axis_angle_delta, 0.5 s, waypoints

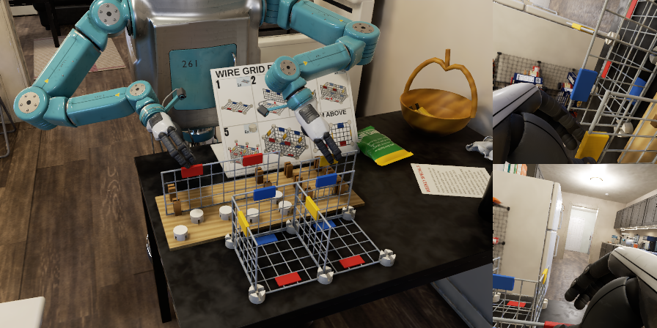R 497 -132 159, 56 46 -69, 83 -32 46, 30, tips 15 24 124, 21 69 125, 4 70 125. L 564 190 142, 8 50 -86, -100 5 -6, 20, tips 16 -28 124, 21 -63 125, 4 -63 125. Camera 1319 -299 681, -79 29 -54, 34 94 0

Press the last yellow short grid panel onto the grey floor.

right position: 0.0 0.0 0.1; rotation: -0.40 -0.02 0.92 0.2; gripper: 3.0; thumb: 0.0 0.0 0.0; index: 0.0 0.1 0.0; middle: -0.1 -0.1 0.0
left position: 0.0 0.0 -1.0; rotation: 0.05 -0.83 -0.55 0.6; gripper: 0.7; thumb: 0.0 -0.6 0.1; index: 0.0 1.0 0.0; middle: 0.0 0.8 0.1
